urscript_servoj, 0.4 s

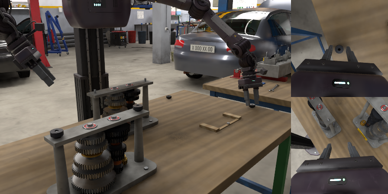R joints 73 93 -90 111 -53 22 -141, 406 -328 246, 18 54 -82, 95 -31 0, 53. L joints 62 56 -119 40 -22 27 -92, 497 596 25, 28 -5 -96, -17 -99 0, 45. Torso joints 851. Base. Camera 1292 -512 439, -82 50 -29, 53 85 -1
servoj([1.2757, 1.6171, -1.5730, 1.9362, -0.9171, 0.3913, -2.4659]) # right
rq_move(131) # right
servoj([1.0876, 0.9810, -2.0724, 0.6931, -0.3839, 0.4691, -1.6110]) # left
rq_move(152) # left
set_torso([0.851])
set_base([0.000, 0.000, 0.0000])

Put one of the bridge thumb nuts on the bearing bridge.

servoj([1.0507, 0.9484, -2.0656, 0.6385, -0.3606, 0.4880, -1.5986]) # left
set_base([0.000, 0.000, 0.0001])
